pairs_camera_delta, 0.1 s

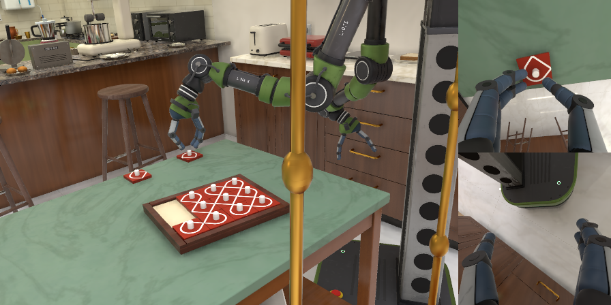R 540 1 1767, 23 97 -6, -91 23 34, 126, tips 0 -75 146, 12 74 147, -12 74 147. L -128 -26 1295, 7 93 36, -89 22 -39, 24, tips 0 21 146, 12 -20 147, -12 -20 147. Base. Camera 1293, -7 -93 -36

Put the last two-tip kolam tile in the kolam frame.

R: position x=+0 y=+0 z=+0 rotation rx=+0.1 ry=+0.0 rz=+0.0 | L: position x=+0 y=+6 z=+2 grip=-7 thumb thumb_x=+0 thumb_y=-5 thumb_z=+0 index index_x=+0 index_y=+5 index_z=+0 middle middle_x=+0 middle_y=+5 middle_z=+0 | base forward=+0 left=+0 turn_left=+0.0
